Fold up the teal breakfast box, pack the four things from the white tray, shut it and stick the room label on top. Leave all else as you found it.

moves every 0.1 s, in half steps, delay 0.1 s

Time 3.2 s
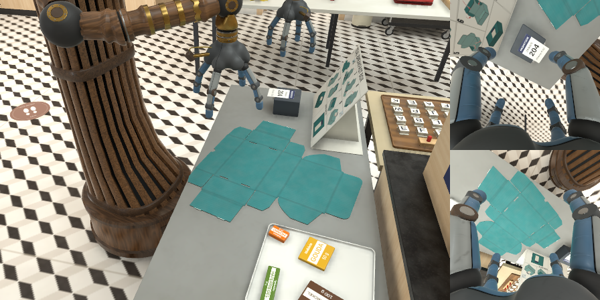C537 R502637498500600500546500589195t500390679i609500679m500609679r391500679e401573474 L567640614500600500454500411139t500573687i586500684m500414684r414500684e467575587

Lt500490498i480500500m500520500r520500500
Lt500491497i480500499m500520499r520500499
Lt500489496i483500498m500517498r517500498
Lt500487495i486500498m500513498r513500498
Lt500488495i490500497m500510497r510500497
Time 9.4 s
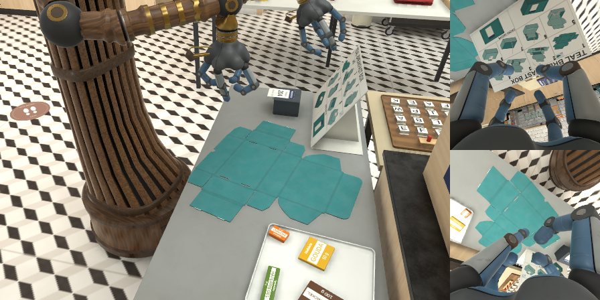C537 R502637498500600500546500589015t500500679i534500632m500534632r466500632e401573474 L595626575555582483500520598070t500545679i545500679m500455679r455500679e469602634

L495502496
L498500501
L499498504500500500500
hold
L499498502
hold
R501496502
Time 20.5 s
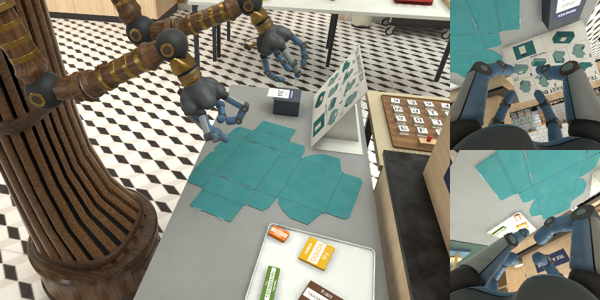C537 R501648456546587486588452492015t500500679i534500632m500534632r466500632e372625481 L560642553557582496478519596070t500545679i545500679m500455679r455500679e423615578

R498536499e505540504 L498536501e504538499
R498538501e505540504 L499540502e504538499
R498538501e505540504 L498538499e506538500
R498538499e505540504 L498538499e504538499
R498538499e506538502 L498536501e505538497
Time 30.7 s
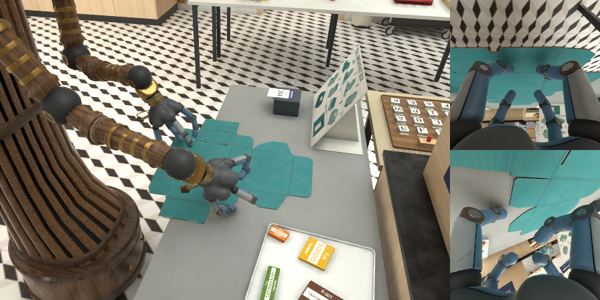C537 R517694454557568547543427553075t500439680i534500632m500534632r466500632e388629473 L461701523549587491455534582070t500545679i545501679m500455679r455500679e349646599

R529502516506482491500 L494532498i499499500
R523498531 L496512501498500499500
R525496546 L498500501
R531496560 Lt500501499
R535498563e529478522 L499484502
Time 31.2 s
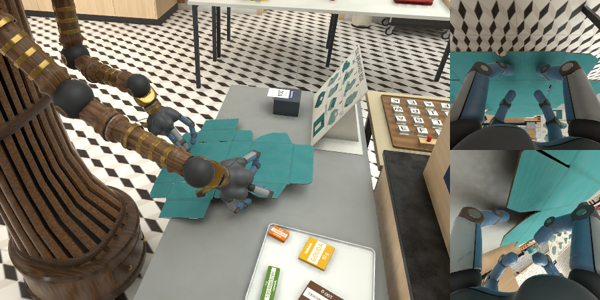C537 R526694464555564553536424554072t500443678i534500632m500534632r466500632e396623472 L460705523549587490455535582069t500544679i544500679m500455679r455500679e348646599

R533498555e528478520 L501462502t500502500
R521498539 L522454496i501501500
R507496514498500499500t500504498 L551458489t500500501
Rt500507496 L575472483
Rt500506496 L588492482t500499500
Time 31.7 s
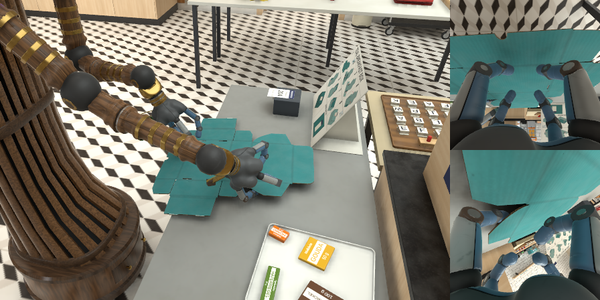C537 R531694472555564553536424554069t500446676i534500632m500534632r466500632e399620475 L471696521549587490455535582071t500546679i545500679m500455679r455500679e356647594

Rt500506496 L588506482
R498498501t500504497 L579514484
Rt500501499 L557522489
Rt500496502 L531530494
R488490505497492487500t500491505 L511524499
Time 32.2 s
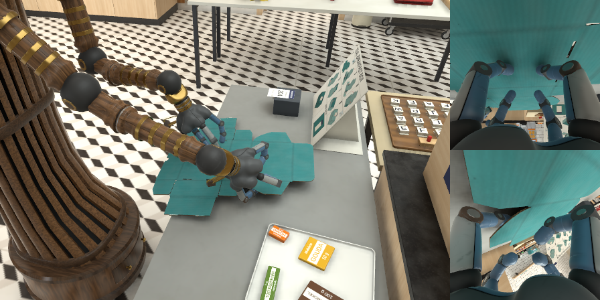C537 R531695472556564553536424554065t500449673i534500632m500534632r466500632e399620475 L489700516548587490455535582069t500543678i544500678m500455679r455500679e371645585

R477480508494480467500t500489507 L502516501t500502502i501500501
R462466510489470456500t500491506 Lt500505503i502500502
R450452509483462450500t500498504 Lt500507504i503501503
R439446510477458446500t500509499 Lt500509504i504502503
R430446512476458444500t500513496 Lt500512504i506503503
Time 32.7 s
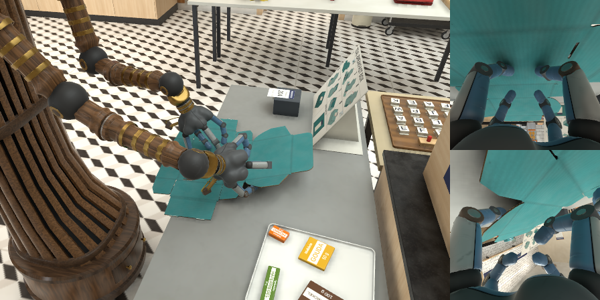C537 R520684475561548562486429569078t500436681i534500632m500534632r466500632e385631477 L490700516548587490455534582068t500542679i543500679m500455679r455500679e372644585

R424452514475460448500t500512496 Lt500513504i507503503
R419460515473464453500
R417470517474468460500
R415478516475472464500
R415486514479478471500
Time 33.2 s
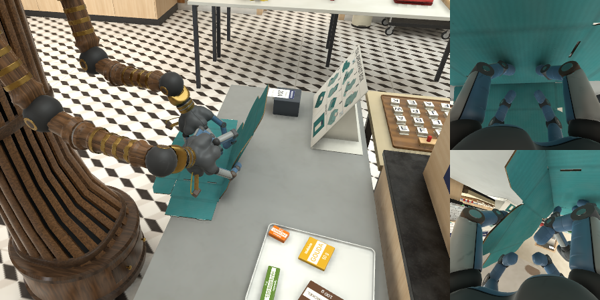C537 R497674479559541570440465572071t500444678i534500632m500534632r466500632e363641477 L490700516548587491455534582070t500544679i543501680m500455679r455500679e372644584

R420496513485482477500
R428502514490486485500
R436506514494490490500
R475502508501496498500 L496518505
R528496497505502504500 Lt500501499i502498499
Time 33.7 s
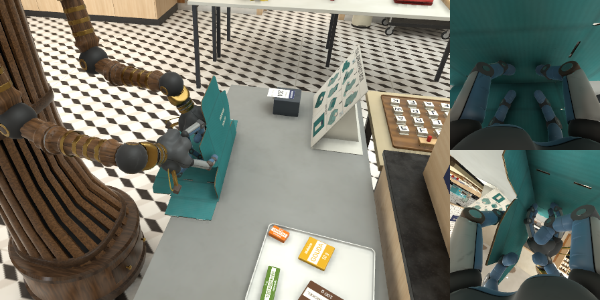C537 R481674481557541571429481568071t500444679i534500632m500534632r466500632e347645476 L490700516548587490455534582070t500545680i543502680m500455679r456500679e372644584

R562496492509506511500 Lt500500498i503496498
R575498491512512518500 Lt500500498i505495498
R580502488517518523500e583476508 Li506497499
R582508487523522529500e587470509 Lt500505502i508500501
R582518489527526536500 Lt500509505i508503504
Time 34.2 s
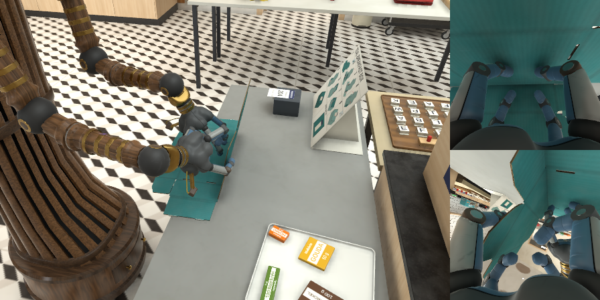C537 R501675479558540571443459571067t500447678i534500632m500534632r466500632e368639477 L490701517548587490455534582066t500541676i545497676m500455679r455500679e372645585

R582528487528532541500 Lt500512507i503507503
R580536487529538547500
R576542486527540555500 Lt500503501i499502501
R546532461516530542500 Lt500503500i498500501
R505514427504514518500 Lt500504499i498499502
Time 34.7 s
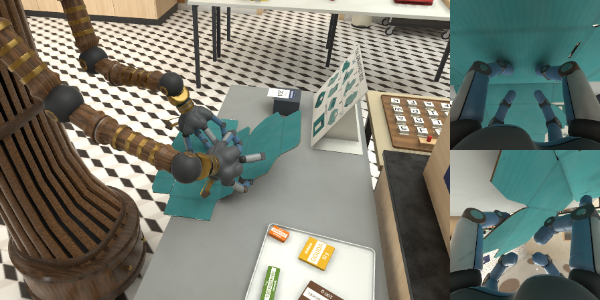C537 R521684473561547564488426566067t500448678i534500632m500534632r466500632e388629475 L490701516548587491455534582067t500542678i543499678m500455679r455500679e372644585

R476510415497504512500 Lt500506501i500501503
R462518426493500519500 Lt500508502i504502503
R458524435490498522500 Lt500510504i508503503
R459526437489496524500 Lt500511505i512504502
R462526442491496525500
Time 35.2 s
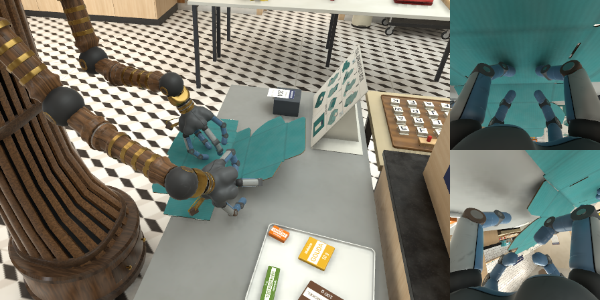C537 R511690452552560561500428570067t500448678i534500632m500534632r466500632e389627465 L490701516549587490455535582069t500543678i541500679m500455679r455500679e372644585

R469520448492496521500 Lt500502502i506500499
R478514467494498513500 Li506499499
Li506499499
Lt500505502i507500501
R501496502499500502500 Lt500507503i506502503
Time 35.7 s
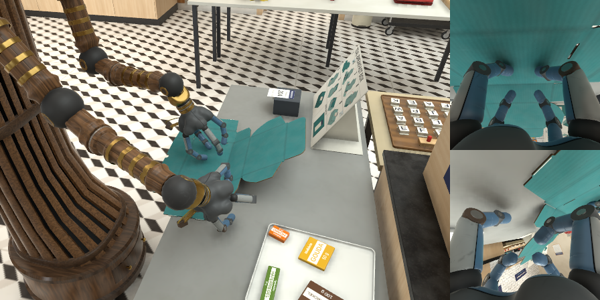C537 R506694444545567560506431572067t500448678i534500632m500534632r466500632e391625461 L490701517548587491454534582067t500541678i545499677m500455679r455500679e372644585

R499498502 Lt500510503i503503503
Rt500504502
Rt500526506 Lt500504501i499501502
Rt500548502 Lt500505501
R499498502 Li500500503
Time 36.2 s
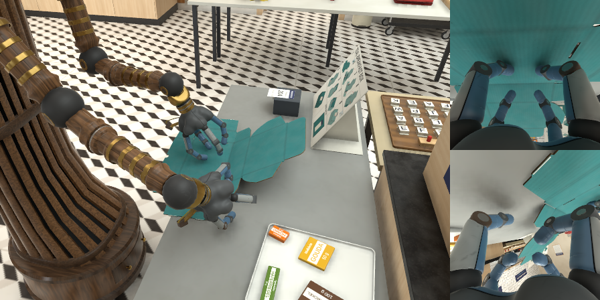C537 R506694444544567560507431572044t500471684i534500632m500534632r466500632e391625461 L490701516548587490455534582068t500543678i543499678m500455679r455500679e372644585

Lt500507503i502501503
Rt500508498 Lt500509504i505502503
Rt500505498 Lt500510504i509502502
hold
hold
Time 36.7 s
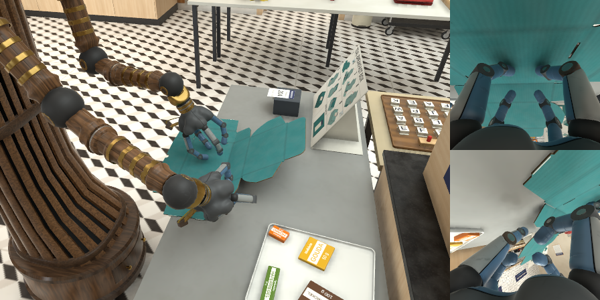C537 R506694444544567560507431572016t500498679i534500632m500534632r466500632e391625461 L490700516548587490455534582069t500543678i542500679m500455679r455500679e372644585

R504510507496500515500
R512522518494500531500
R520530532494500538500
R520534547491502539500
R517524559493502527500
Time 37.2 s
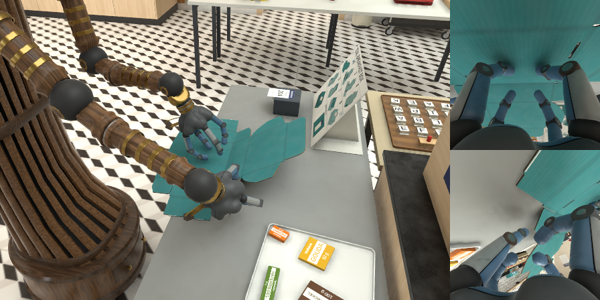C537 R509701451525578557525438574015t500499679i534500632m500534632r466500632e404613457 L490700516548587490455534582069t500543679i543500679m500455679r455500679e372644585

R511512565494500513500
R494492559e491520547
R479470546498504499500
R467466530500508500500t500501500
R462468519500510500500
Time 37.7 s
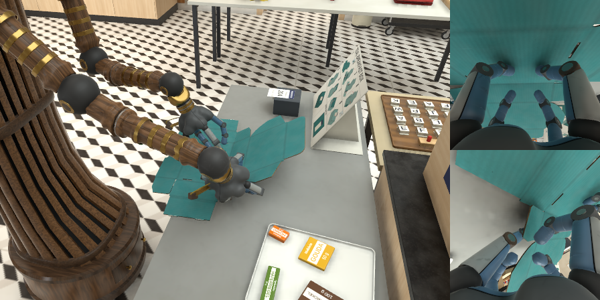C537 R507698464522581554531442575015t500499679i534500632m500534632r466500632e398621469 L490700516548587490455534582069t500543679i543500679m500455679r455500679e372645585

R461476521502514501500
R461484529502514499500
R464488540502514499500
R468490549502514501500
R476498560502514501500
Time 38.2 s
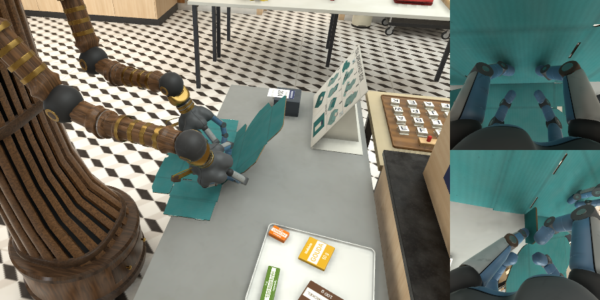C537 R498694472530581550541442570015t500500679i534500632m500534632r466500632e381633479 L490700516548587490455534582069t500543679i543500679m500455679r455500679e372645585

R483506564502514501500t500500499
R496514559502514501500
R511520551501512498500
R519520536501508498500
R518522524500506500500t500501499
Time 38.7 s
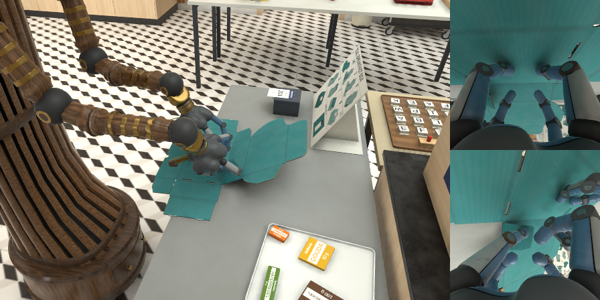C537 R499698486535581547549442565015t500500678i534500632m500534632r466500632e374636484 L490700516549587490455535582069t500543678i543500679m500455679r455500679e372645585

R513516514500504500500t500502499
R506508508
R491488489501496498500t500502499
R473466470501490498500t500501500
R475466446500486500500
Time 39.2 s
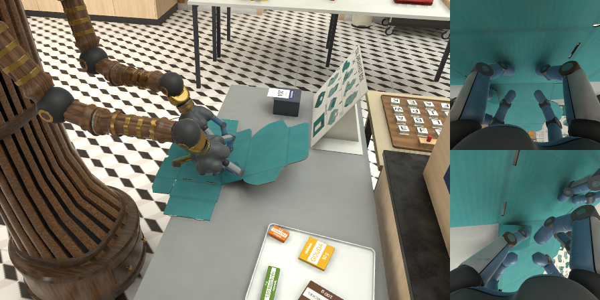C537 R498696485535581547547441565012t500503677i534500632m500534632r466500632e373637483 L490700516548587490455534582069t500543678i543500679m500455679r455500679e372645585

R492476429500484500500t500499501
R502486447502488501500t500497502
R501494480
R499498498499498502500
hold
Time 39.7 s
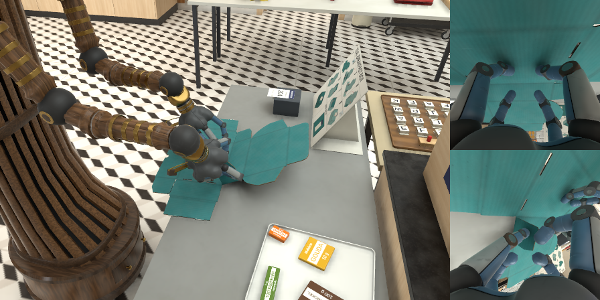C537 R497693475531581551542441569015t500500679i534500632m500534632r466500632e379634479 L490700516548587490455534582069t500543679i543500679m500455679r455500679e372645585

hold
R471488478501522498500e454522510 L499518504500500508500
R440478455503544497500 L500520506503500519500
R422482452504550495500 L502522507503500526500
R419488462504550495500 L504522509505498528500
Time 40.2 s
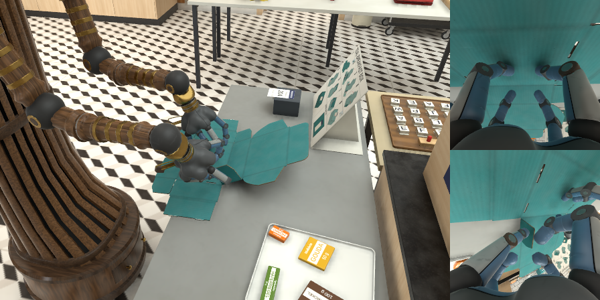C537 R487690467544580542557439555015t500500679i534500632m500534632r466500632e360642480 L491701516537593492451527583068t500542678i543499679m500455679r455500679e379643581

R418496476505546495500 L503522511507498529500
R418504488504540495500 L503524511507498529500
R417512494504538495500 L503524513505498528500t500503501i501503500
R414518497504538493500e359500470 L501522513505498526500t500504500i502506499
R411526499504536493500 L500522515506500522500t500506500i502509499
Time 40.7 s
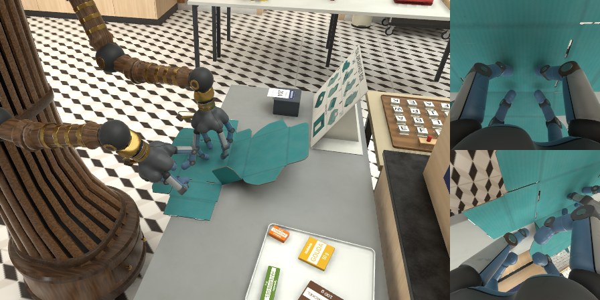C537 R465692462560576522571436528015t500500679i534500632m500534632r466500632e321646472 L492704517511599497444509582066t500541678i544496678m500455679r455500679e395636573

R409536498505534491500 L501520513505500518500t500509501i502512500
R416546498503530490500 L499516510505500514500t500512503i504512502
R421558499500528492500 Lt500512505i503508503
R441564511500522492500 Lt500507505i501500503m499500501r498500502
R466568532502516494500 L492514508502500501500t500495501i499488501r498500501
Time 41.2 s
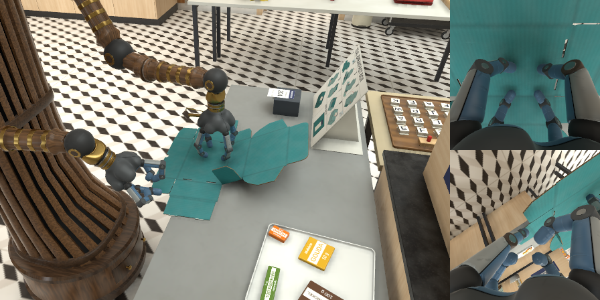C537 R444705461570571505571430506015t500500679i534500632m500534632r466500632e292641470 L493704518500600499443501582073t500547679i545507679m500455679r455500679e402632570

R490556551501510498500 Lt500492499i499487500
R506528564 L494516507t500492497i500487499r500501499
R510500561500502500500 Lt500492496i501489498m500501499r501501499
R505476541 Lt500497498i502496499m499502500r500501500
R501462521 Lt500504501i502503500m498501500
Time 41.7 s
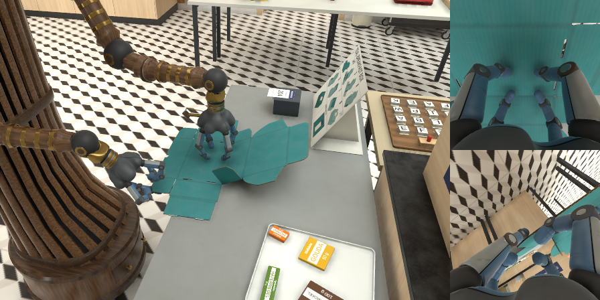C537 R444711475571570502570429502015t500499679i534500632m500534632r466500632e292641476 L493704519501600499443501582063t500538676i544491677m501455678r456500678e401633570

R500456506
R505454505
R507456514t500502499 Lt500507502i501512502m499499501r499499501
R505462526 Lt500510503i502513503m498498502r499498502
R504470538t500503498 Lt500513504i500513503m498497503r498497503
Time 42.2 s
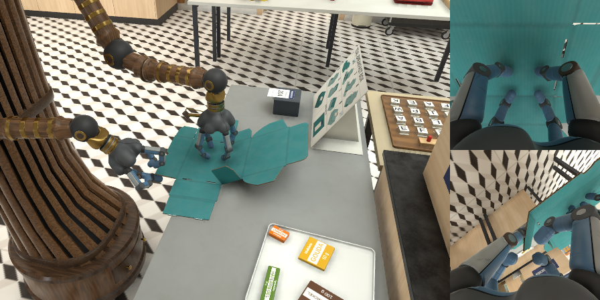C537 R445700479571571502571429502017t500498680i534500632m500534632r466500632e291641476 L493704518501600500443501582068t500543678i544500678m501456678r456501678e402632570

R504480547 Lt500513504i501512503m497496503
R503492549 Li503509502m497495502r497496502
R503504549t500502499 Lt500505501i506503501m498494501
R505516549t500502499
R505524543 Lt500494498i502492499m501500499r500501499
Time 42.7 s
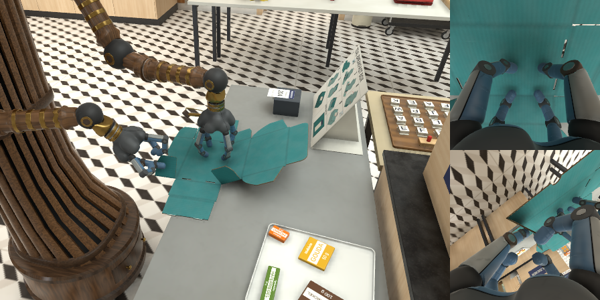C537 R447699491571571502571429502013t500502678i534500632m500534632r466500632e294642479 L493704519500600500443500582076t500550680i543507679m499454680r456499680e402632570

R504530530 Lt500489496i503487498m502501498r499502497
R503526519t500499501 Lt500485495i504487498m502502498r498504498
R501516511t500498501 Lt500485495i504487498m502504498r498504497
R497496497t500497502 Lt500496499i504492500m502504500r497503500
R492470477 Lt500506503i502500503m502504502r496502502
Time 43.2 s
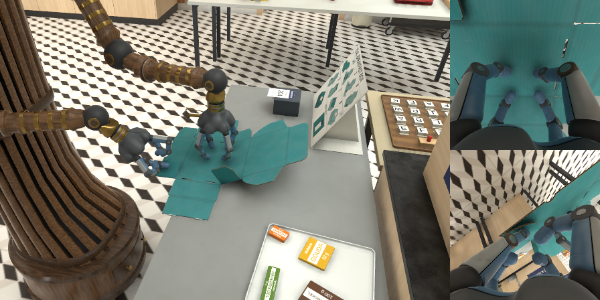C537 R448703495571570502570429502013t500502678i534500632m500534632r466500632e295642479 L493705519501600499443501582059t500534675i547490677m500455677r455502676e401633570

R489460456t500497502 L492494508501502502500t500510504i498510503m502506502r499499503
R491470435 L496460515500504500500t500508503i494513503m501507502r503496503
R495470428504508507500t500499500 L507430529493512496500i494514501m499502501r503496502
R498444439513524520500t500501499 L519422553482524491500t500502500i498505500m498497500r502498500
R507426458521536530500 L531430577474532489500i501499499m499495500r500500499
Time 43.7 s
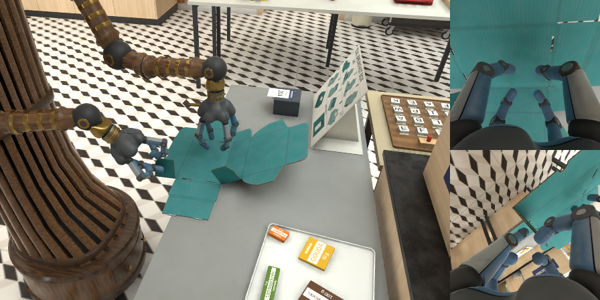C537 R445692479566575501575434493015t500499679i534500632m500534632r466500632e295642479 L495692525504600492452509587065t500544679i543505680m501460680r455499680e399635575

R522426479525542536500 L536444590471538486500i502495499m499496499r500501499
R540436498529544537500 L539454593469540483500
R553450519529542537500 L539460592469540485500
R563462534530540535500 L537464587469536485500m500499500
R572470548530538533500 L531468577473532486500
